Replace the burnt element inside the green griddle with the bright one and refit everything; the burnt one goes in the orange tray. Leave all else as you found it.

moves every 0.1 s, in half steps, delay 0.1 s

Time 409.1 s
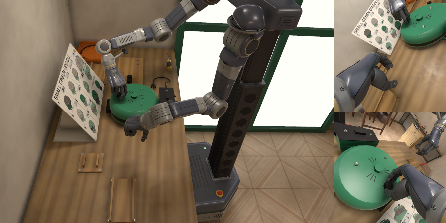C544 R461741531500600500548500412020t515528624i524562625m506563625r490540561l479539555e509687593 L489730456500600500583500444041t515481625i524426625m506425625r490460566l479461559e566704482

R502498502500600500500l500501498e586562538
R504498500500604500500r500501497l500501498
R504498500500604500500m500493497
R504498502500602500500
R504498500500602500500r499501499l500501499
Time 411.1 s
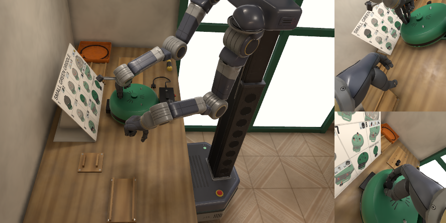C544 R461741531500600501483499599020t516528624i524563625m507563626r490543556l478542550e524686557 L488730456500600500583500444041t515481625i524426625m506425625r490460566l479461559e566704482

R504498500498500500500
Rt501510498m499494497
R502498500498498500500t500504499i499497499m500497499
R502498500498494500500t500499500i500501500m500501500
R502498502500486500500t500498500i500501500m500502500
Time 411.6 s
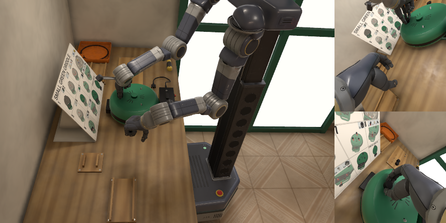C544 R461741531500600500483500599022t517528624i524564626m507564626r490543556l478542550e524686557 L489730456500600500583500444041t515481625i524426625m506425625r490460566l479461559e566704482

R502498502500478500500t500497500i500502500m500503500
R502500502498456500500t499496500i500503500m500503500
R500500502498430502500m500503500
R502500504500412502500t500499500i500502500
R504500504500400500500i500503500m500502500r500499502l500499502
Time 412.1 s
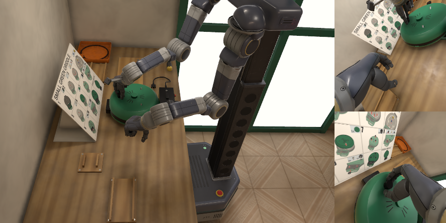C544 R461741531500600500436500577030t516523624i525568626m507569626r490543556l478542550e532696568 L489730455500600500583500444041t515481625i524426625m506425625r490460566l479461559e566704482

R502500504500394500500t499500500r500499504l500499503
R502500502500392500500t499500500i499501499r500497505l501498506
R502498502500394500500r500499506l501499503
R500498502498396500500e532514554
R500498502498398502500r500501503l500500502e510506550
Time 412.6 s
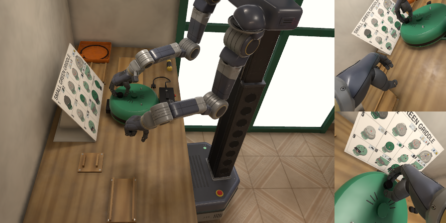C544 R461741531501600500401501486032t515524624i524570625m507570626r490540563l478540556e544704587 L489730456500600500583500444041t515481625i524426625m506425625r490460566l479461559e565704482

R500500502498402502500r500500502e487498547
R500500502500404500500r500500502e467492539
R500500504500404500500l500500502
R500500504500404498500
R500500502500400498500
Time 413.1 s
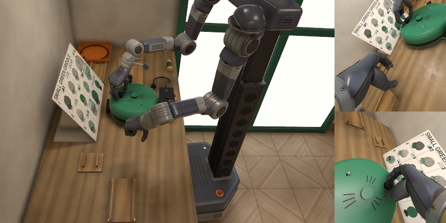C544 R461741531499600501444500417032t515524624i524570625m507570626r490541566l478540558e539703595 L489730456500600500583500444041t515481625i524426625m506425625r490460566l479461559e565704482

R500500502498394498500
R500500502498392498500l501499501
R502498502500392498500
R502496502500392498500
R502496500498398498500
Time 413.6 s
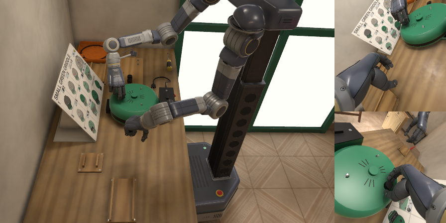C544 R461741531500600500550500413032t515524624i524570625m507570626r490541566l479539560e509687592 L489730456500600500583500444041t515481625i524426625m506425625r490460566l479461559e566704482

R502496498498418500500
R502496500500442500500
R504496502500470500500
hold
hold
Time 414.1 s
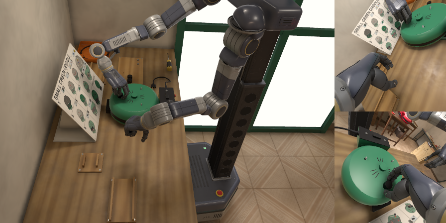C544 R461741531501600500584499445032t515524624i524570625m507570626r490541566l479539560e499675581 L489730455500600500583500444041t515481625i524426625m506425625r490460566l479461559e566704482

R502498502500500500500
hold
hold
Rt500504500i500497500m500494499
hold
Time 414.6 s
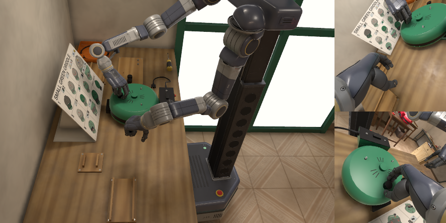C544 R461741531501600500584499445030t515524624i524569625m507569626r490541566l479539560e499675581 L489730455500600500583500444041t515481625i524426625m506425625r490460566l479461559e566704482

R504500502500502502500t500504500i500497500m500494499
Rt500499500i500497500m500495500
R502498502500502500500i500497500m500501500
R502498502500504500500i500497500m500501500
R502500502500506500500i500496500
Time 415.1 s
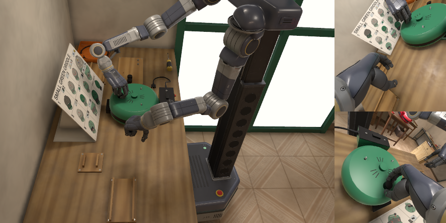C544 R461741531500600500582500443025t515525624i524565625m507565625r490541566l479539560e500675582 L489730455500600500583500444041t515481625i524426625m506425625r490460566l479461559e566704482

R502500502500510500500t500502500i500501500m500499500
R502498502500522500500t500507499i500499499m500497499r500500499l500500499
R502498502500538500500r500500497l500500497
R504498502500560500500t501505499l501500497
R504498502500580502500t501505499i499498500m499496499r500500497e560562557
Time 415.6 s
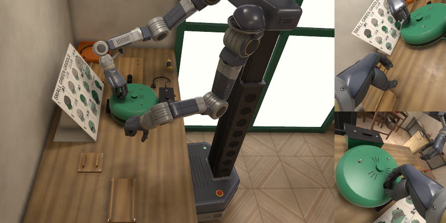C544 R461741531500600500567500426022t514527624i524564625m507564625r490541564l479539558e503680586 L489730456500600500583500444041t515481625i524426625m506425625r490460566l479461559e566704482

R504500502500596502500t502506499r500500497l501501497
R504500502500606500500t502507498i499497499m500495498
R502498502500610500500t502508498i500496499m500495498r500500497l500500498
R502500502500610500500t502509498m500494498r500500497l500500498
R504498500500608500500l500500498
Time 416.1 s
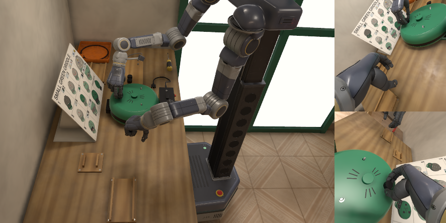C544 R461741531500600500467500406021t515528624i524564625m506564625r490540559l479539554e531700597 L489730456500600500583500444041t515481625i524426625m506425625r490460566l479461559e566704482

R504498500500606500500i499496499r500501498l500501498e580528467
R504498500500602502500r500501498e568520453
R504498500502598502500t502510498i499495499m500493498l500501499e543508455
R504500500502598500500e519500454
R504500500502600500500i499494499r499501499l500501499
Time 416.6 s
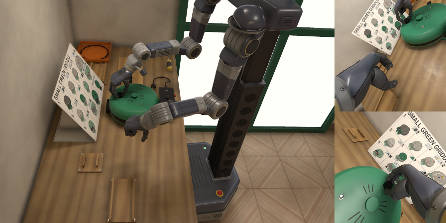C544 R461741531500600500406500466021t515529624i524564625m507564626r490541557l479541552e546705589 L489730455500600500583500444041t515481625i524426625m506425625r490460566l479461559e566704482

R504500500502592500500e479492451
R504500500502576500500
R504500500502564500500
R504498500500560498500t504510498m499492497r500501499
R504498500500558498500
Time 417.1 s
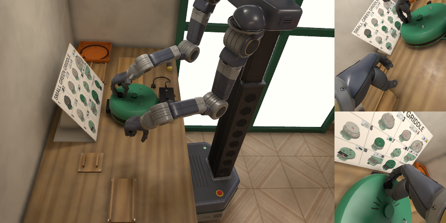C544 R461741531500600500411500545020t512529624i524563625m507564626r490542556l478542551e541701575 L489730455500600500583500444041t515481625i524426625m506425625r490460566l479461559e565704482

R504500502500556500500t506510498
R506498503500554500500
R504498498500552500500t508510498m500495498
R500498496500548500500
R500498498498546500500
